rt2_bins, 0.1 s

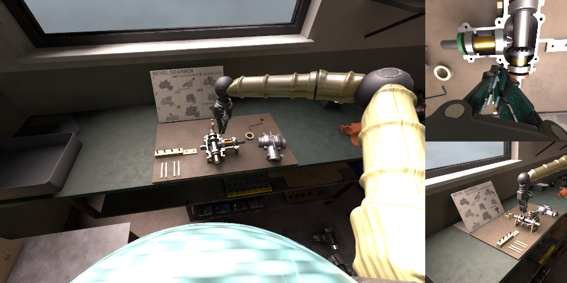R 759 -72 117, -1 0 -100, 23 97 0, 5. Base. Head -2 49. Camera 128 -3 735, 66 -2 -75, -3 -100 0

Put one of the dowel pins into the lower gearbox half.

0 126 129 126 128 128 128 255 128 128 128 128 128
